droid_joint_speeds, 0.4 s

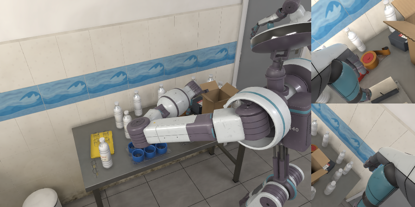R joints 3 75 61 120 87 -106 17, 400 -567 1389, 0 -1 -100, 100 0 0, 119, tips 21 -14 152, 30 130 154, 6 130 155. L joints 82 34 -85 121 37 -79 70, 589 -47 1004, 1 0 -100, -95 31 0, 42, tips 22 -27 153, 30 -90 155, 6 -89 154. Torso joints 544. Base. Camera -295 951 1942, 64 -54 -55, -67 -74 -5

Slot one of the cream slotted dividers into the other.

[0.00, 0.00, 0.00, 0.00, 0.00, 0.00, 0.00, 0.00, 0.000, 0.000, 0.000, 0.000, 0.000, 0.000, 0.000, 0.000, 0.000, -0.02, 0.00, -0.01, -0.01, -0.02, 0.01, 0.00, 0.75, 0.000, -0.022, -0.004, 0.000, 0.017, -0.004, 0.000, 0.004, -0.001, 0.000, 0.000, 0.000, 0.000]
